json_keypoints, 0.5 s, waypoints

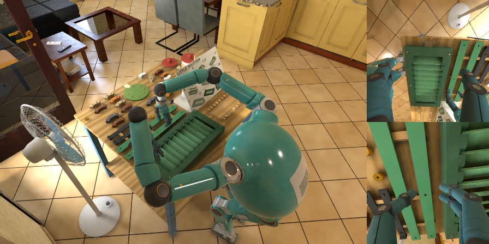R 579 45 93, -2 4 -100, -99 17 3, 46, tips 0 -32 145, 12 31 147, -12 31 147. L 437 315 244, -2 -10 -99, 99 -11 -1, 126, tips 0 75 145, 12 -74 147, -12 -74 147. Base. Camera -60 744 1122, 39 -55 -74, -82 -57 0
{"right": {"points": [581.9, 40.6, 212.9, 611.4, 39.3, 92.0, 546.5, 50.3, 94.0], "thumb": [0.0, -32.1, 145.3], "index": [11.5, 30.9, 146.8], "middle": [-11.5, 30.8, 146.9]}, "left": {"points": [439.1, 326.7, 363.1, 509.4, 306.9, 243.1, 364.2, 322.8, 244.3], "thumb": [0.0, 75.1, 145.4], "index": [11.5, -74.0, 146.6], "middle": [-11.5, -74.0, 146.6]}, "base": [0.0, 0.0, 0.000]}

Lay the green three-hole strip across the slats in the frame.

{"right": {"points": [589.8, 56.7, 191.7, 622.8, 54.5, 71.8, 557.3, 61.6, 71.7], "thumb": [0.0, -32.2, 145.3], "index": [11.5, 30.7, 146.7], "middle": [-11.5, 30.6, 146.9]}, "left": {"points": [438.5, 326.9, 362.9, 508.9, 307.0, 243.0, 363.6, 322.9, 244.1]}, "base": [0.1, 0.0, 0.000]}
